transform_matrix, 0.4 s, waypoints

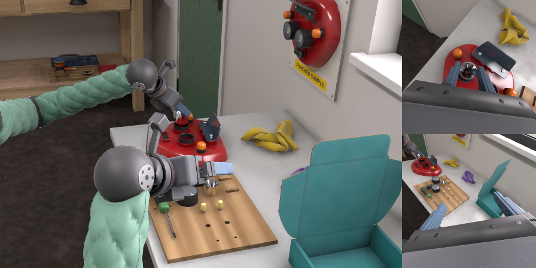R 653 8 1091, 44 79 -43, 87 -26 42, 110. L 522 688 886, 49 49 -73, 71 -71 0, 39. Camera 741 -809 1608, -9 88 -47, 99 12 4
right matrix: -0.220 0.872 0.437 0.653 0.555 -0.257 0.792 0.008 0.803 0.416 -0.427 1.091; gripper: 0.110
left matrix: 0.515 0.705 0.487 0.522 0.512 -0.709 0.485 0.688 0.688 0.000 -0.726 0.886; gripper: 0.039

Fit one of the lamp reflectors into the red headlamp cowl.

right matrix: -0.220 0.872 0.437 0.654 0.555 -0.257 0.792 0.008 0.803 0.416 -0.427 1.091
left matrix: 0.515 0.705 0.488 0.522 0.512 -0.709 0.485 0.686 0.688 0.000 -0.726 0.876; gripper: 0.035
